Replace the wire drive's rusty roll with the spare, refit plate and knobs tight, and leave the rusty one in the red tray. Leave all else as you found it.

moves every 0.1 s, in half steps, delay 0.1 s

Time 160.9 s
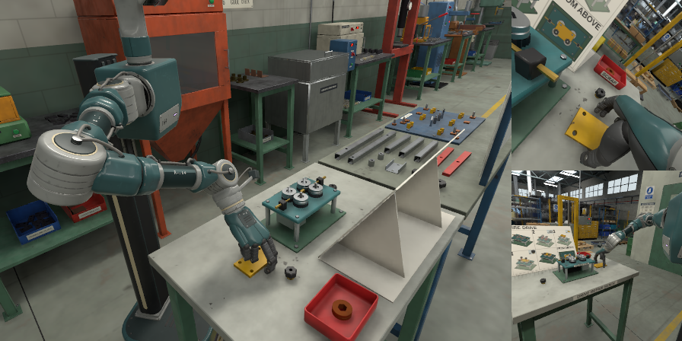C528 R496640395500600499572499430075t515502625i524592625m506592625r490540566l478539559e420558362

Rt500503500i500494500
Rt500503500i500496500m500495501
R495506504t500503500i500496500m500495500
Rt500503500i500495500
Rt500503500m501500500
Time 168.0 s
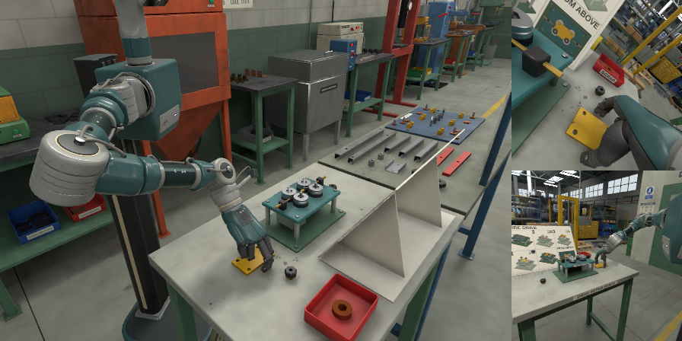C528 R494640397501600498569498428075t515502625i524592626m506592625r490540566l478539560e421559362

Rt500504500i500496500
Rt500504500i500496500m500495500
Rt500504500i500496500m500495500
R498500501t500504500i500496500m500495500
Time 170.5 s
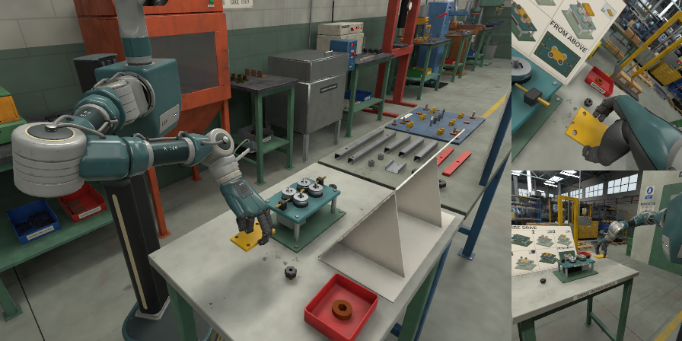C528 R495618397501600499570498429053t515511625i523579625m506579625r490541557l479541552e415553361

R579442591r500502499e624458531
R588472603e642462552
R590490606
R587492605502498499500
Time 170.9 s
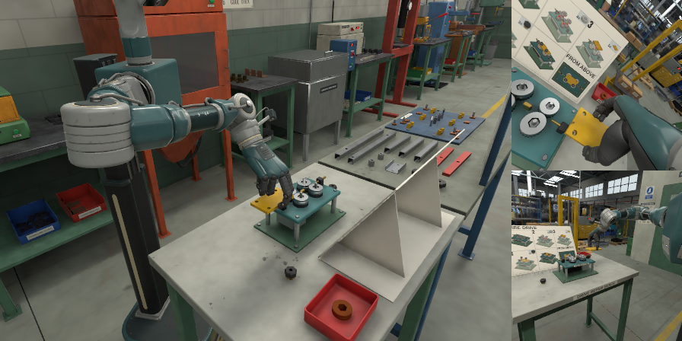C528 R509605414500600499571499429053t515511625i523579625m506579625r490543556l478542551e439544368

R575496591
R563496575e578496561
R544500553500500500500e554496546
R527504536e534500531
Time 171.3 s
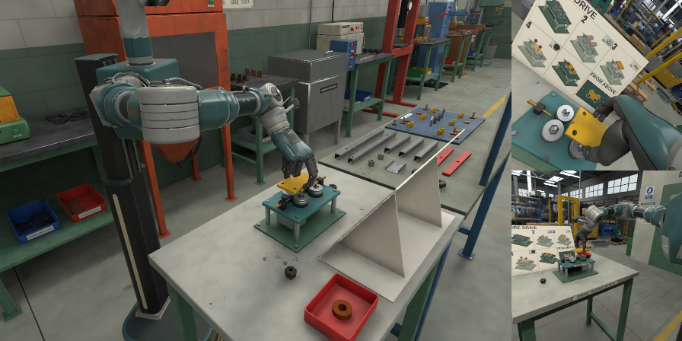C528 R526604432500600500571500430053t515511625i523579625m506579625r490543556l478542551e461542382

R513512518e518510516
R503518507e505510502
R499514503
R496508502
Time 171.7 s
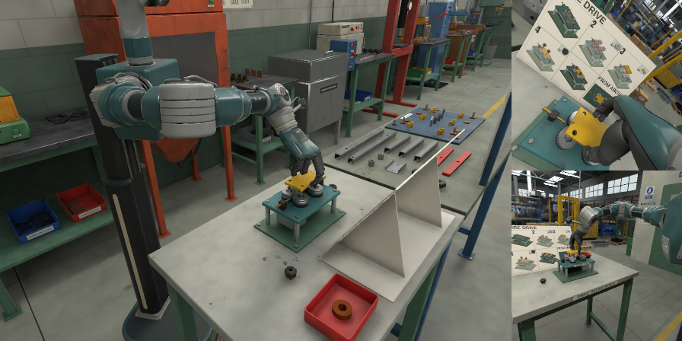C528 R530607437500600500571500430053t515511625i523579625m506579625r490543556l478542551e466543386

hold
hold
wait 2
R496500502498498501500
R496502502
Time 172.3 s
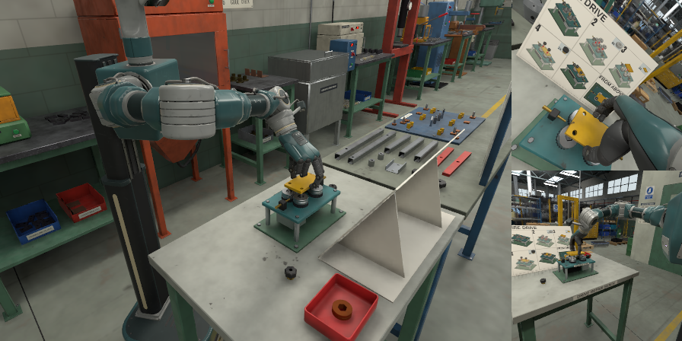C528 R529608437500600500571500430053t515511625i523579625m506579625r490543556l478542551e466543386

R496502502498498501500
R496504502
R496506502
R497508503
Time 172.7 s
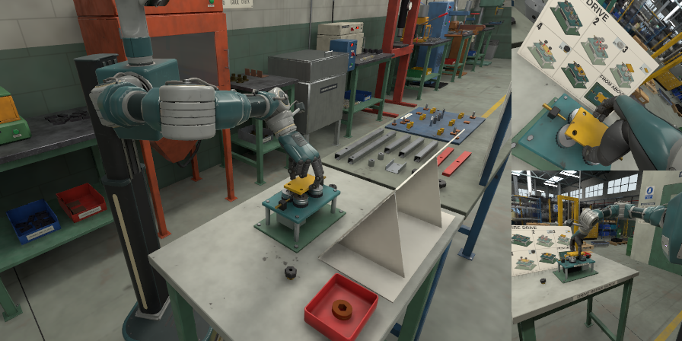C528 R529609437499600499572500431053t515511625i523579625m506579625r490543556l478542551e466544386

R499510503
R499510503
R498510501
R497498503t500512498i500491499m500491498
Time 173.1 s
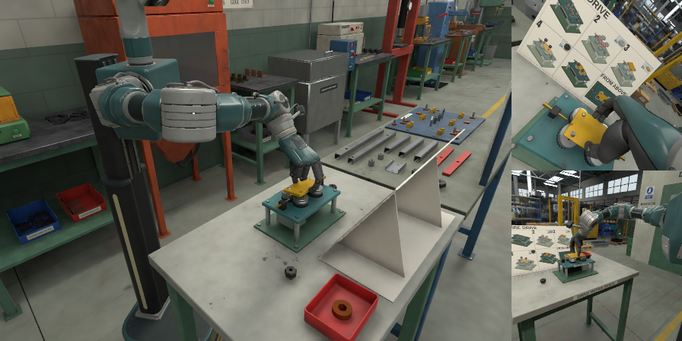C528 R529611436500600499572500431042t516520624i523577625m506576625r490543556l478542551e466545386

Ri500491499m500491498
Rt500508498i500490499m500490498
Rt500506499i499490499m500490498
hold
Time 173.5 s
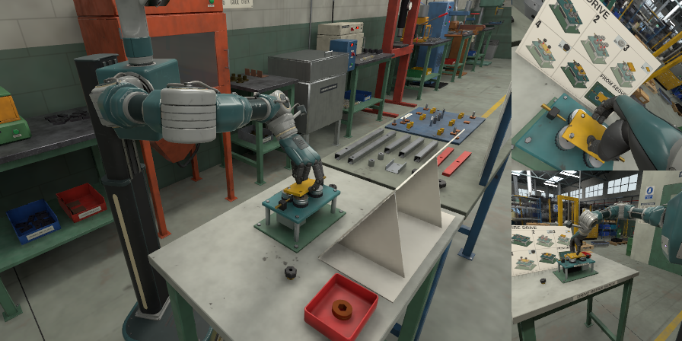C528 R530610436500600499572500431029t516529622i524573625m506573625r490543556l478542551e466545386

Rt500503500
R492502510
R493504508500498500500t500496501i500496499m500496499r500499502l500499501
Rt500487502i500504500m500504500r500498506l501498506
R494506507t500480502i500509500m500509500r500497507l501498505
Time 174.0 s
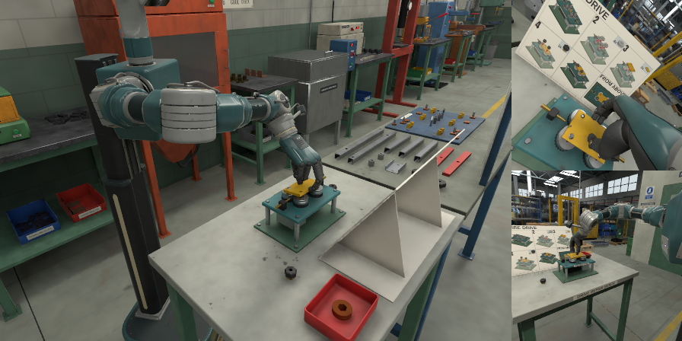C528 R530610436500600499572499431027t516531622i524573625m507573625r490542557l478541551e466545386

R496506506t499480502i500509500m500509500r500499507l500499504
Rt499485501i500506500m500507500
R500504500i500502500m500502500r500501503l500500502
Rt500499500r500500502
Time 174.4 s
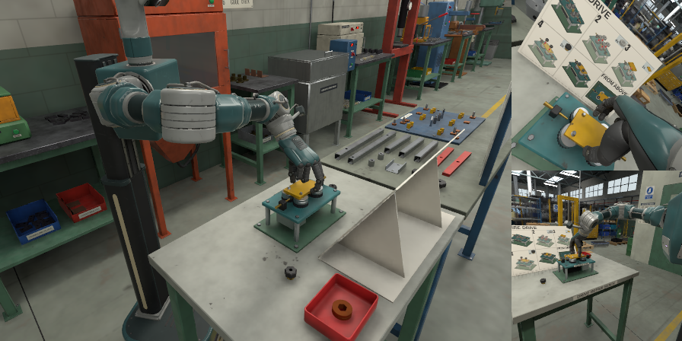C528 R529611437500600499573500431059t515509625i524583625m507583625r490540564l478540556e466545386

Rt500503500l500500502
Rl500500502
hold
Rt500502500
Rt500502499
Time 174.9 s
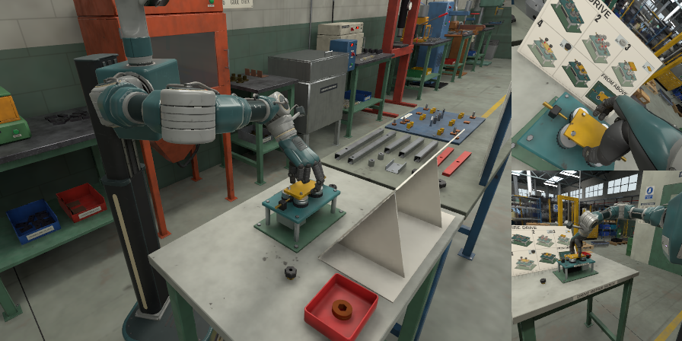C528 R530611436500600499573500431057t515511624i524583625m507583625r490540566l478539559e466545386

hold
Rt501502499
R499496503
R499478503500496500500
R505462511500490500500t500501501
R525466539500462500500t500500501
R548482571500432500500t500499501e513492514
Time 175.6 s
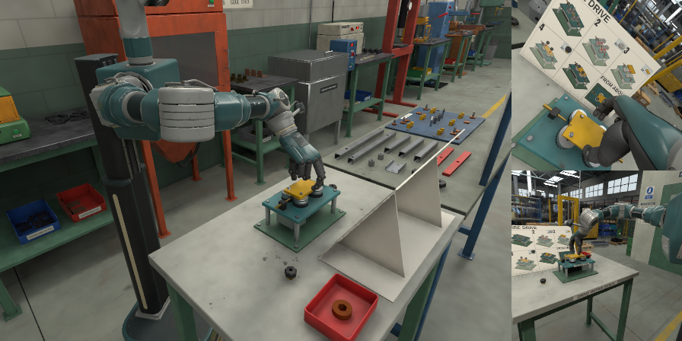C528 R530608437500600499575500434056t515512624i524583625m507583625r490540566l478539559e465544385

R562496593500406500500e516498517
R568498601502394499500e520506520
R566502597504394498500e524516524
R563502590504402498500e531512534
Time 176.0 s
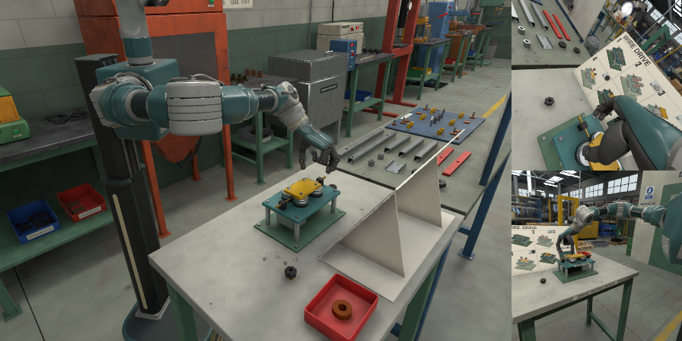C528 R541606453499600498599501487057t515511625i524583625m507583625r490540566l478539559e469543390

R555508583503410497500e537518543
R550516576503418497500
R546526567504422498500
R537540551504424498500
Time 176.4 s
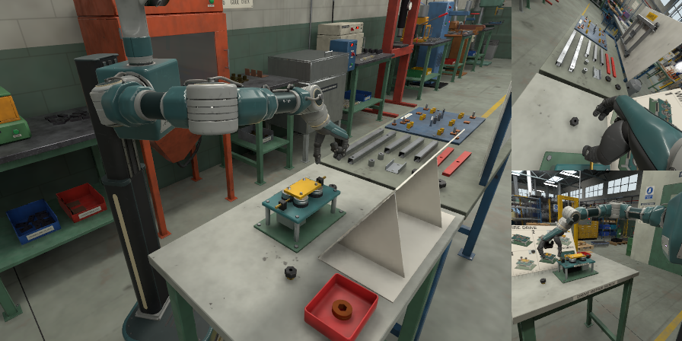C528 R553607470499600498587501549057t515511625i524583625m507583625r490540566l478539559e476547398

R522558534503422497500e529600548
R512572521501422497500e520610554
R503570512501436497500
R501562506501452497500
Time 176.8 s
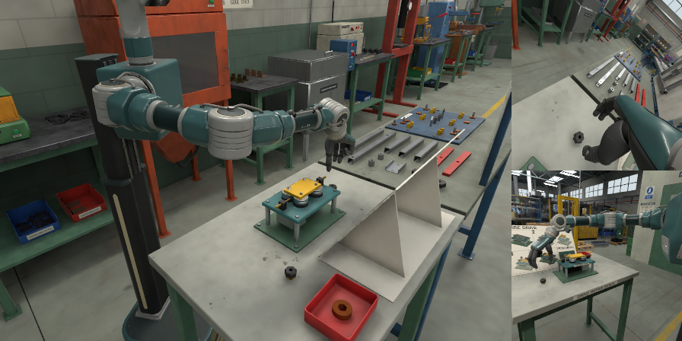C528 R559618478500600499549501587057t515511625i524583625m507583625r490540566l478539559e482565408

R498548501499472498500
R498538501
R496522502
R497512503
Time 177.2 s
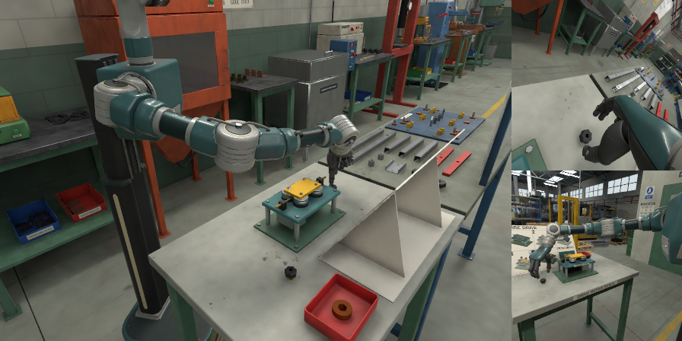C528 R559629478500600500528500596057t515511625i524583625m507583625r490540566l478539559e484574415

R499502503
hold
hold
R499506498t500501500i500498500m500498500
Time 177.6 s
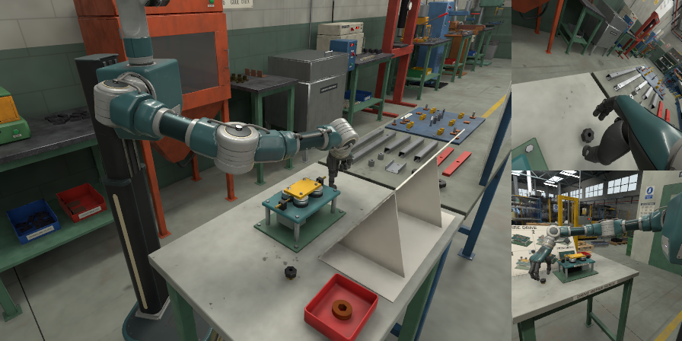C528 R559631478500600500528500596057t515511625i524583625m507583625r490540566l478539559e484575415

R502516495t500504500i500495500m500495500
R503522497
R500520500500502500500t500504500i500495500m500495500
R497520503t499504500i500495500m500495500
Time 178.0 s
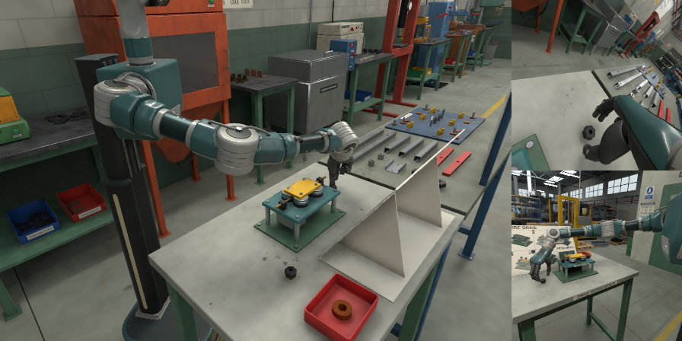C528 R560634477500600500528500596050t516514625i524579625m507579625r490540566l478539559e484576416

R496518502t499504500i500495500m500495500
R498512501t500504500i500495500m500495500
Rt500505500i500495500m500495500
Rt500505500i500495500m500495500
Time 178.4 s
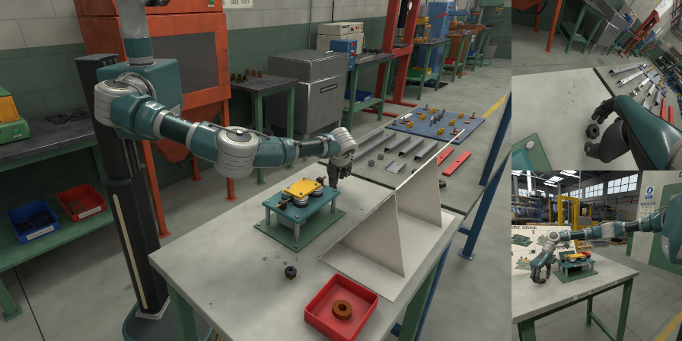C528 R560637477500600500529500596040t515518625i524573625m507573625r490540566l478539559e483578417

Rt500505500i500495500m500495500
Rt500506500i500495500m500495500
Rt500506500i500495500m500495500
Rt500506500i500495500m500495500
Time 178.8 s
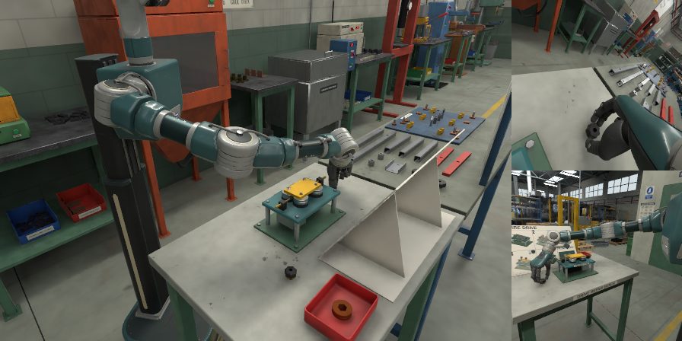C528 R560637477500600500529500596028t515524625i524567626m507566625r490540566l478539559e483578417

Rt500503500i500494500m500495500
Rt500505498i500498499m500498499
Rt501512497i499496499m499496498r500500498l501500499
R497498503t502519495i499494498m499494497r500500497l501500497
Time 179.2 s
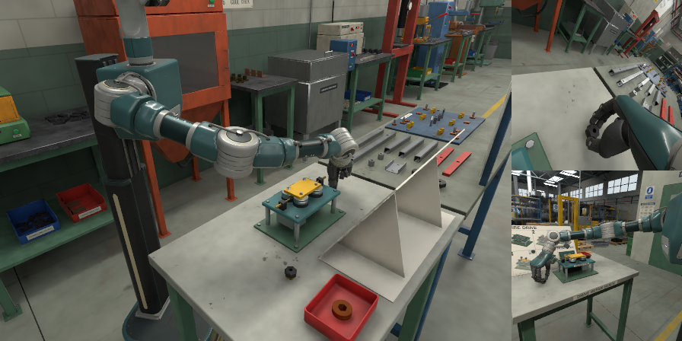C528 R560637477500600500529500596022t515526625i524563626m507563626r490540566l478539559e483578417

R497486503t502519494i498492497m499492496
R499470503i498490497m500491497r500500497
R498448501t501518495r500500497l500500498
R498430501m500491497l500500498e504462489
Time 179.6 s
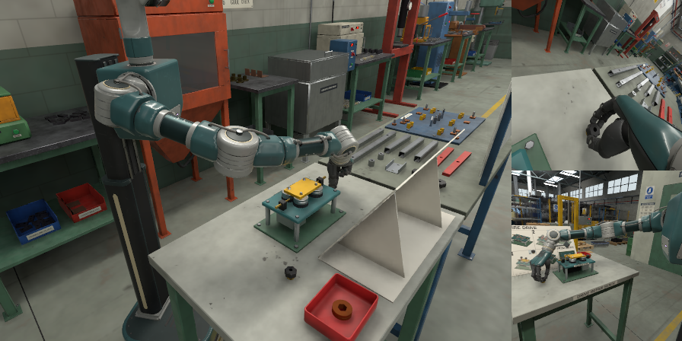C528 R560635477500600500529500596020t516529624i524564625m506563625r490540563l479539557e483577416

R496406502r500500497l501501498e505448487
R495390498i499490497l501501498e505446487
R486398489r500501497l500501498e499454478
R476420480501496502500e491462471
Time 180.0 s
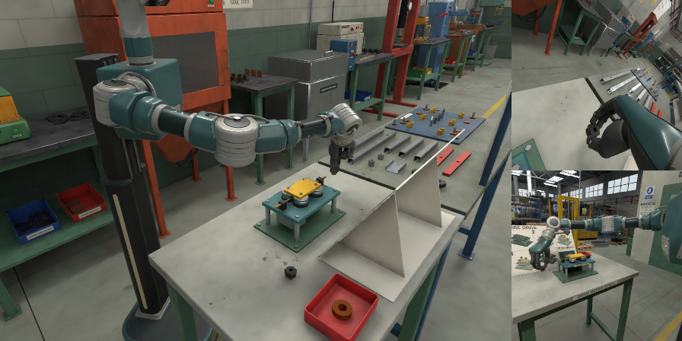C528 R560617477500600500529500596020t515529625i524563626m506563626r491540560l479540554e484568412

R471446474501478502500r499501498l500500498
R470464472500456500500
R470480472500426500500
R467486471500406500500r500501499l500501499
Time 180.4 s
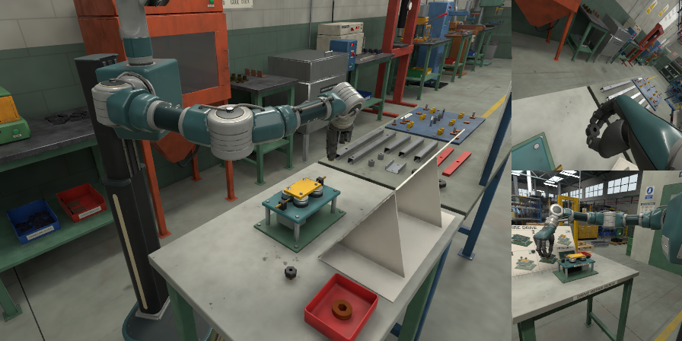C528 R555604471500600500514500599020t515529625i524563626m506563626r490541557l479541552e483562408

R464492470500394500500
R464494468500392500500e531478583
R462496469501394502500r500501499e527476582
R464496470500398500500e522472571
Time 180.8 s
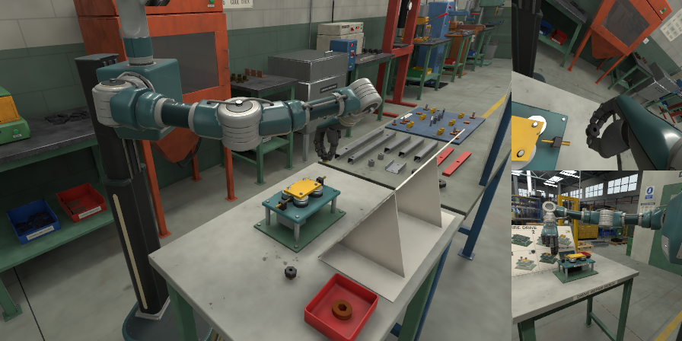C528 R548603464501600500447500585020t515529625i524563626m506563626r490542556l478542551e488560420

R467498476500410500500
R472496478498426501500
R476498480498438501500e502436528
R475498478500436500500e498432521
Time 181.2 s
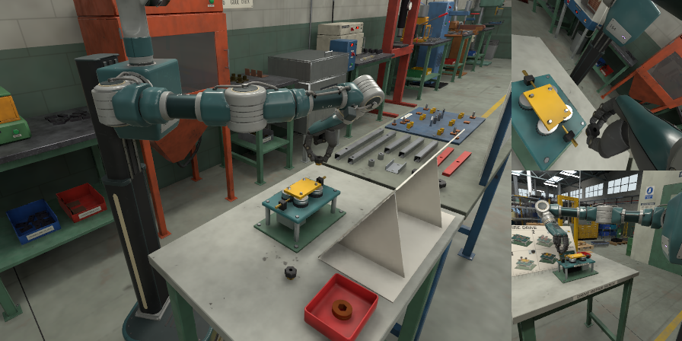C528 R542602459500600501407500537020t515529625i524563626m506563626r490543556l478542551e490554429

R469498475500418500500e494444507
R464498470500406500500e490456487
R464498468500412500500e488462473
R464500468500428500500e484488450
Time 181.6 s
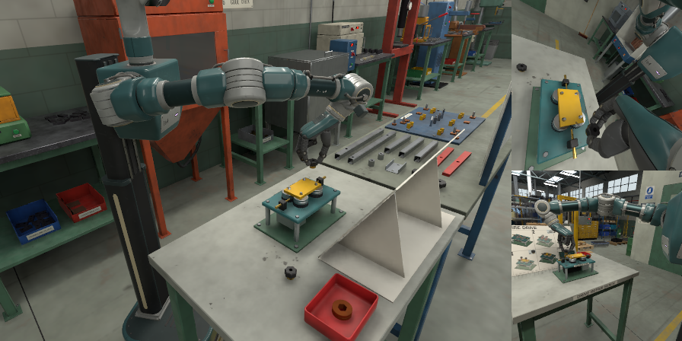C528 R537602453500600500402500482020t515529625i524563626m506563626r490543556l478542551e489540429

R470502472500456500500e488508450
R477506479500482500500e492514464
R487514491
R494518501
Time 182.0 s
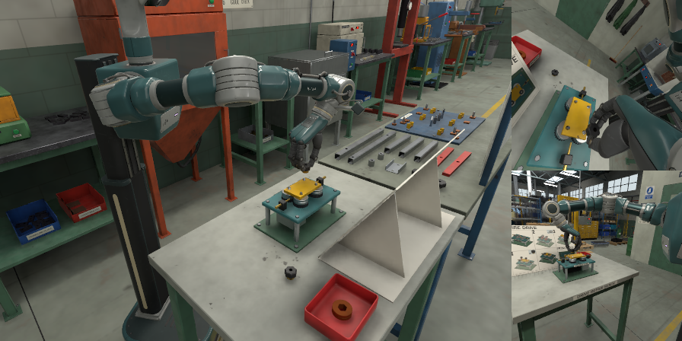C528 R531602447500600500414500450020t515529625i524563626m506563626r490543556l478542551e486539419

R499514503
R499506503
hold
hold
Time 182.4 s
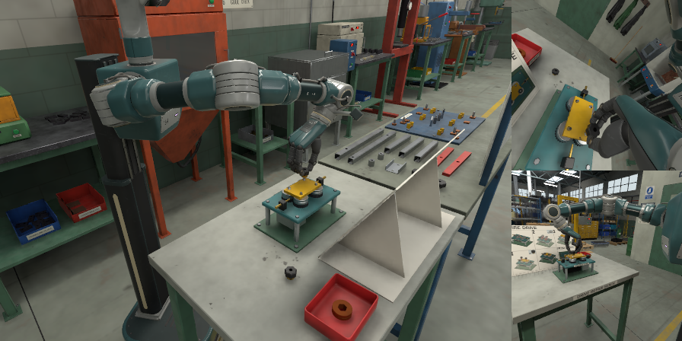C528 R531605447500600500414500450020t515529625i524563626m506563626r490543556l478542551e486541418

hold
R499500503
R500502504
R500504504
R499508503
R498508501
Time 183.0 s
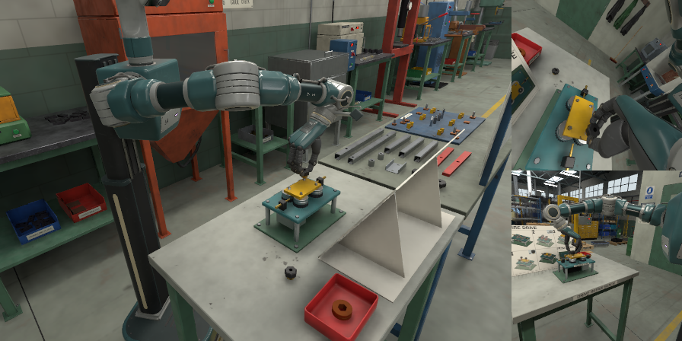C528 R531606447500600500414500450020t515529625i524563626m506563626r490543556l478542551e486541419

R496508502
R497506503
R499506503
R499498503
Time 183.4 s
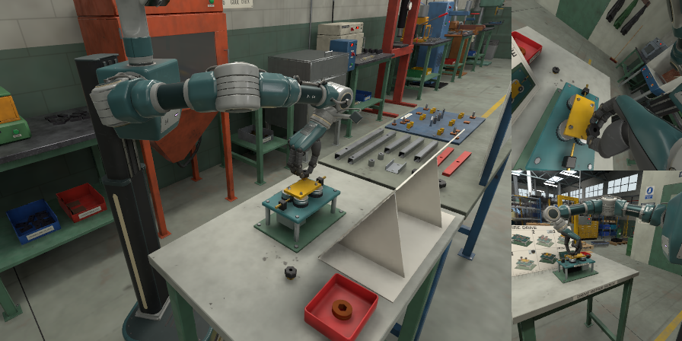C528 R531607447500600500413500450020t515529625i524563625m506563625r490543556l478542551e486542419

hold
hold
hold
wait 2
R498500501499518498500
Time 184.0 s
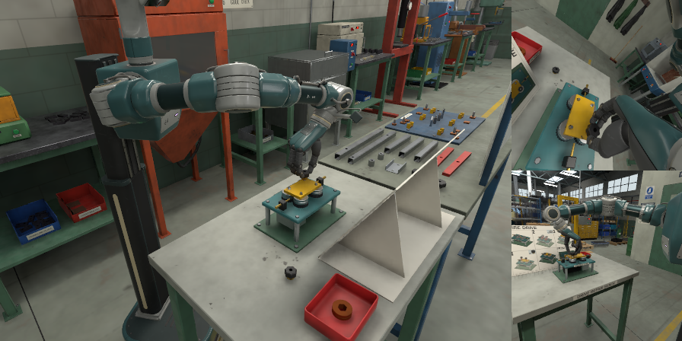C528 R531607447500600500413500450020t515529625i524563625m506563626r490543556l478542551e486542419

R498500501497542499500
R498500501500576500500e499520487
R498500501500602500500
R496498502500614500500e483516453
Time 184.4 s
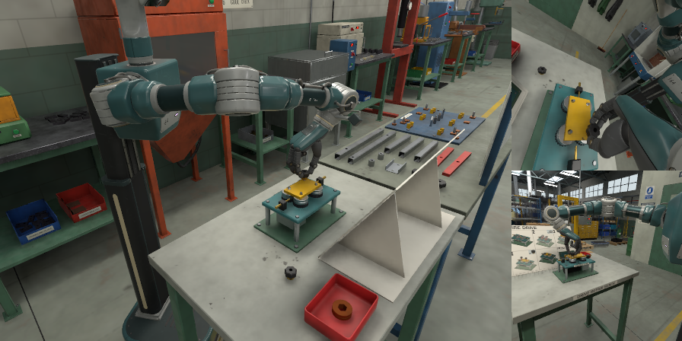C528 R531607447500600500403500476020t514529625i524563625m506563626r490543556l478542551e486544417

R496498502500618500500t502518495i498490497m500490496
R497498503500618500500e461500423
R499498503500618500500
R499498503500618500500e441490413
